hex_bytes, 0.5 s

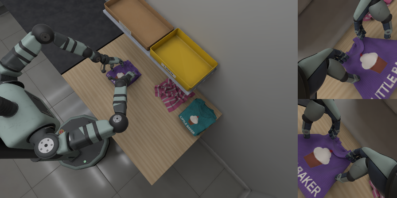R -85 1083 517, -9 99 14, 55 -7 83, 60, tips 12 3 104, 18 75 106, 3 76 105, -11 76 102. L -163 1083 600, 12 99 -9, -87 7 -48, 60, tips 13 -3 105, 18 -76 105, 3 -75 106, -11 -76 102. Base. Camera 1963, 5 95 32, 100 -6 0

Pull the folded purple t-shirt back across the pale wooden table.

8237D596C82180180840E8008008008008008008008008008008008007BB84695D7E480C7FB411800800800800800800800800800800800800800800800
